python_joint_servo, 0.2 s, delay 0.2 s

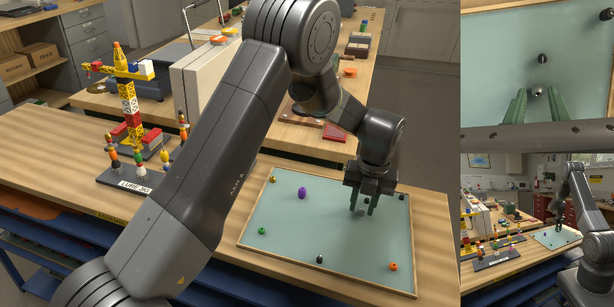R joints 8 56 68 0 55 -21, 645 -146 31, 0 0 -100, 24 -97 0, 31. Torso joints 462. Base. Camera -19 -256 624, 64 50 -58, 60 -80 -3
arm.servo_j([0.134, 0.984, 1.193, -0.005, 0.967, -0.372])
arm.gripper.move(0.031)
torso.move(0.462)
base.move(0.000, 0.000, 0.000)

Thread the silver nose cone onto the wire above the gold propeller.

arm.servo_j([0.138, 0.994, 1.199, 0.003, 0.947, -0.381])
arm.gripper.move(0.013)
